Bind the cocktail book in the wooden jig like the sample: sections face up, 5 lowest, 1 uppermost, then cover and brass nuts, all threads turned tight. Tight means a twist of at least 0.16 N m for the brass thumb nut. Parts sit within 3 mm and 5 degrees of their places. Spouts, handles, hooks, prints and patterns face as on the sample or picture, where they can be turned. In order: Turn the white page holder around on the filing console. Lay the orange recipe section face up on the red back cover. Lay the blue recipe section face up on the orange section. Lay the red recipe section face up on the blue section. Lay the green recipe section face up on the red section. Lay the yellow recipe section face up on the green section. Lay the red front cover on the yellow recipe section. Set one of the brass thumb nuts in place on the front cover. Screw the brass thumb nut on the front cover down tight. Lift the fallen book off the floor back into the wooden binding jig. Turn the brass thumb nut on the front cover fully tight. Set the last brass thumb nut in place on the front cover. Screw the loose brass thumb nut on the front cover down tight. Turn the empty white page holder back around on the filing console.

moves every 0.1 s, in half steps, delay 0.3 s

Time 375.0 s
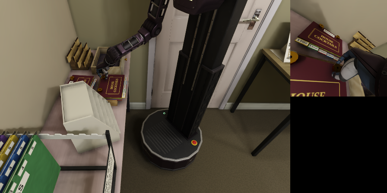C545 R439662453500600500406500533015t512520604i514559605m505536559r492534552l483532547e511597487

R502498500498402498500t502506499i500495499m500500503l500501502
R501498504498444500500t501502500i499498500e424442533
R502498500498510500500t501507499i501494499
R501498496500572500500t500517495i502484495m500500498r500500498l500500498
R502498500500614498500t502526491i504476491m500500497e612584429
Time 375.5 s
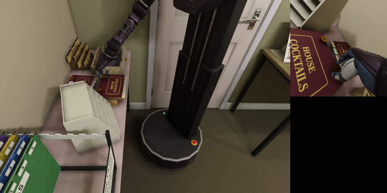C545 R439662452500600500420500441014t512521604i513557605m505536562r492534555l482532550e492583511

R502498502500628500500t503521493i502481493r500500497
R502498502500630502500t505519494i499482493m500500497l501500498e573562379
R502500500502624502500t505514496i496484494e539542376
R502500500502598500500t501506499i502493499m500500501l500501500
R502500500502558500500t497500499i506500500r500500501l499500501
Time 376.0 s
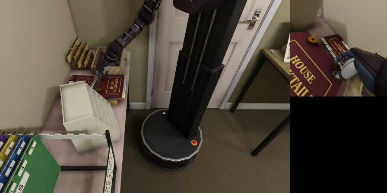C545 R439662453501600499401501488009t510524604i520554605m505536559r492534553l482533548e505592501

R502498500502488500500t498498499i505501500
R502498500500426502500i503501500e487484583
R502498500500386502500i502500500
R502500500500372500500t500498500i500501500r500500501l501500501
R501500496500370498500t500498501i499500500
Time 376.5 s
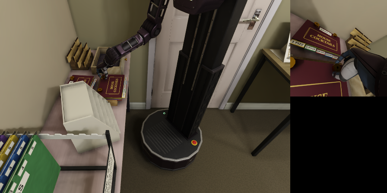C545 R439662453500600500412501548012t511522604i519556605m505536559r492534553l482533548e510598484

R503498495498374498500t502501501i496501500m500500503r500500502l500500502e387410591
R502498500498402500500t502501501i493502500
R501498504498442500500t502511498i495493498m500500501r499500500l501500500
R502498498498510498500t502521494i499481494m500500497r500500498l500500498e506504499
R501498496500572498500t502524491i502478491l501500498
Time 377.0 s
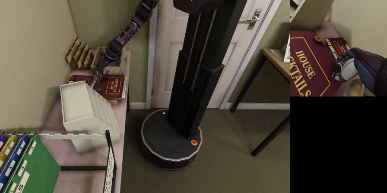C545 R439663452500600500411500454015t511519604i519557605m505536560r492534554l482533549e496586509

R504498497500616500500t502518494i502484494m500500497r500500498l500500498e609584434
R502498502500628502500t503515496i502488496m500500497r500500498l501500498
R500498502502630502500t503511497i502490497r500500498
R500498502502626500500t502508498i501493498l500500499
R502498500502598500500t500503499i500497499m500500501r499500500e518526400
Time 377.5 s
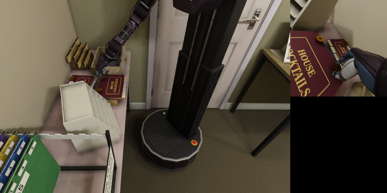C545 R439663452501600500406501467010t511524604i513555604m505536559r492534553l482533548e499588507

R502498500502560502500t499500500i499501500r500500501l500500501
R500498502502488502500t499497500i500502500
R500498502500426502500t500497500i500502500
R502498502500386500500
R504498499500374500500i500499500e443446625
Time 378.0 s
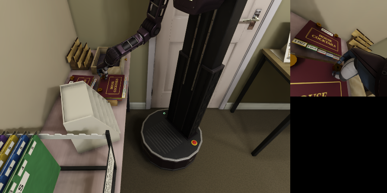C545 R439663453501600500413501550012t511523604i513557605m506536558r492533551l482533546e509598484

R503500495500370500500t500498500i500499500m500500501r500500501l500500501
R501500496498374500500i500501500m500500503r500500502
R500498500498414500500m500500502l500500501
Rt501499500i500502500m500500502l500500501
R504498499500490498500m500500502r500500501l500500501
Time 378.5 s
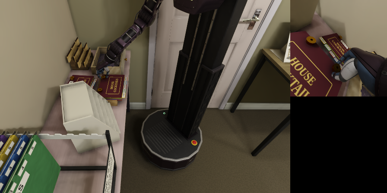C545 R439662453500600501404500472015t512519604i513558605m506536558r492533552l482533547e501589506

R504498499500498498500i500501501l500500501
Rr499500501l500500501
hold
R502500498500494500500t500502500i500497499
R504500497500484500500t501511498i501488497m500500499r500501499l500500499
